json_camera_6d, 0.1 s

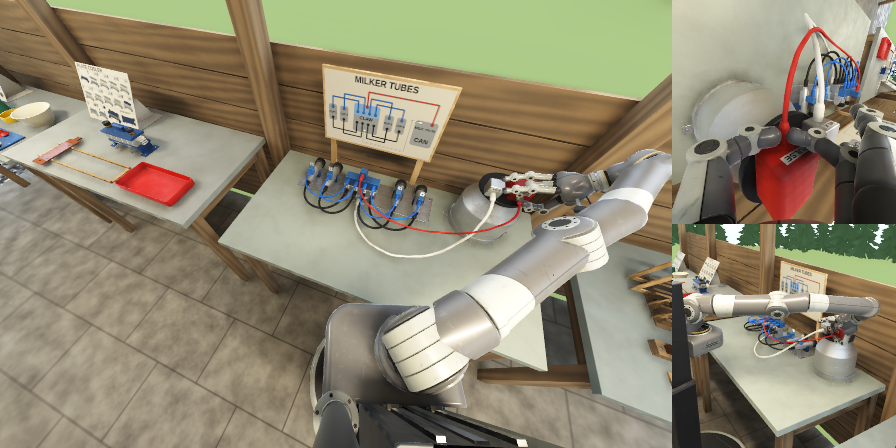R 650 -79 796, -63 24 74, -69 -60 -40, 5, tips 0 -16 157, 30 95 176, 0 13 160, -30 95 176. Base. Head 2 56. Camera 863, 0 -56 -83
{"arm": {"position": [0.650, -0.079, 0.796], "rotation": [-0.348, 0.762, -0.546, -0.690, -0.602, -0.401], "gripper": 0.005, "thumb": [0.000, -0.016, 0.157], "index": [0.030, 0.095, 0.176], "middle": [0.000, 0.013, 0.160], "ring": [-0.030, 0.095, 0.176]}, "base": [0.000, 0.000, 0.000], "head": [0.035, 0.978]}

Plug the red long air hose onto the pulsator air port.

{"arm": {"position": [0.650, -0.079, 0.796], "rotation": [-0.343, 0.762, -0.550, -0.689, -0.602, -0.404], "gripper": 0.000, "thumb": [0.000, -0.001, 0.147], "index": [0.030, 0.095, 0.176], "middle": [0.000, -0.014, 0.141], "ring": [-0.030, 0.095, 0.176]}, "base": [0.000, 0.000, 0.000], "head": [0.035, 0.976]}
